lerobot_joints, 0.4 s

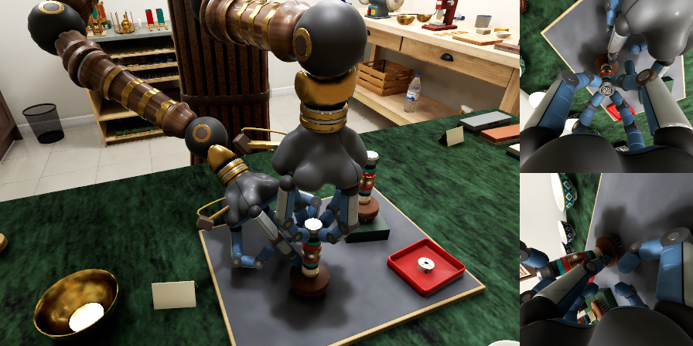R joints 9 70 -108 69 31 -21 -84, 835 230 63, 53 59 -61, -80 11 -59, 15, tips 0 -1 179, 35 0 132, 0 34 132, -34 0 132. L joints -27 73 78 60 -69 -91 6, 859 256 162, 0 0 -100, -80 -60 0, 26, tips 0 25 177, 23 -1 176, -2 -21 175, -22 1 176. Torso joints 420. Base. Camera 1256 190 527, -83 -4 -55, -2 100 -3
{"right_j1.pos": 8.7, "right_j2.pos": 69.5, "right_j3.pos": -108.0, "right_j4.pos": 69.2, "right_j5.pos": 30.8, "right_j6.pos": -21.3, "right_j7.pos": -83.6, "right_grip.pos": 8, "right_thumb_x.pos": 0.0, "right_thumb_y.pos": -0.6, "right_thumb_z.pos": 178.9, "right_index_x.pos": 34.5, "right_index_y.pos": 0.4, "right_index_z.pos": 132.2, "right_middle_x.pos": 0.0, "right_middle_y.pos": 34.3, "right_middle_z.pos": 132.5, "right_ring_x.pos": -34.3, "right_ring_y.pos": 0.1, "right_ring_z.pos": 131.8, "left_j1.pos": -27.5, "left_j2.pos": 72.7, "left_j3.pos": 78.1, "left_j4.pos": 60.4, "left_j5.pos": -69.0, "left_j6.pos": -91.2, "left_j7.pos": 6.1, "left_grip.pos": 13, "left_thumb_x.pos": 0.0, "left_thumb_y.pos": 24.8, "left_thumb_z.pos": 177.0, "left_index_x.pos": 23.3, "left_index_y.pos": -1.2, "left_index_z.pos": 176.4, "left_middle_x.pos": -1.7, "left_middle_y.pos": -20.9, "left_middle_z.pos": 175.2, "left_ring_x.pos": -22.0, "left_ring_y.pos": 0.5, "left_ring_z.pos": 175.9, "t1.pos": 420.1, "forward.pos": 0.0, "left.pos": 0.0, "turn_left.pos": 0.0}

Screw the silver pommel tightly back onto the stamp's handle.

{"right_j1.pos": 8.0, "right_j2.pos": 69.7, "right_j3.pos": -108.8, "right_j4.pos": 68.1, "right_j5.pos": 32.2, "right_j6.pos": -20.9, "right_j7.pos": -83.8, "right_grip.pos": 6, "right_thumb_x.pos": 0.0, "right_thumb_y.pos": 3.1, "right_thumb_z.pos": 176.9, "right_index_x.pos": 34.6, "right_index_y.pos": 0.4, "right_index_z.pos": 132.1, "right_middle_x.pos": 0.0, "right_middle_y.pos": 34.4, "right_middle_z.pos": 132.4, "right_ring_x.pos": -34.4, "right_ring_y.pos": 0.1, "right_ring_z.pos": 131.7, "left_j1.pos": -26.8, "left_j2.pos": 70.7, "left_j3.pos": 74.4, "left_j4.pos": 60.0, "left_j5.pos": -65.5, "left_j6.pos": -93.1, "left_j7.pos": -37.8, "left_grip.pos": 6, "left_thumb_x.pos": 0.0, "left_thumb_y.pos": 4.6, "left_thumb_z.pos": 165.5, "left_index_x.pos": -4.7, "left_index_y.pos": 2.6, "left_index_z.pos": 158.4, "left_middle_x.pos": 2.3, "left_middle_y.pos": 3.2, "left_middle_z.pos": 160.2, "left_ring_x.pos": 4.9, "left_ring_y.pos": 2.7, "left_ring_z.pos": 159.4, "t1.pos": 419.2, "forward.pos": 0.0, "left.pos": 0.0, "turn_left.pos": 0.0}
